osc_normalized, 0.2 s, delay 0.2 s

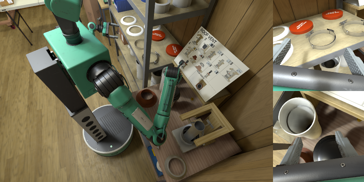R 539 -293 1025, 53 23 -82, 36 -93 -3, 68. L 476 338 1095, 79 -57 -24, -61 -73 -30, 110. Base. Camera -61 -641 1813, 33 44 -83, 79 -61 -1

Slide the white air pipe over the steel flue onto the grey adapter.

[0.065, 0.145, -0.032, -0.013, -0.005, 0.065, -0.23, 0.000, 0.002, -0.001, 0.000, 0.000, 0.000, -1.00, 0.000, 0.000, 0.000]
